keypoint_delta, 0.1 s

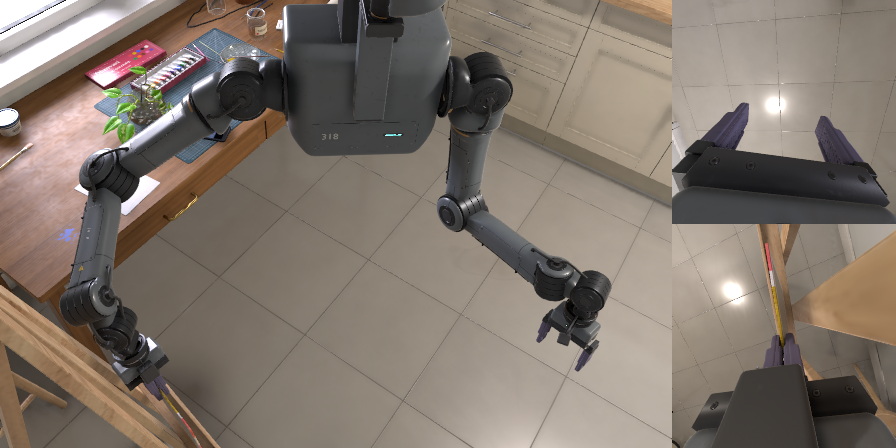R -338 1230 521, 26 95 -20, -71 5 -70, 7. L 571 1252 643, -1 99 -16, -66 11 74, 94. Base. Camera 1344, 3 78 63, 100 -3 0

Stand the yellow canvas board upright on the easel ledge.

R500505500495500495505500505 L500500500 B500500500
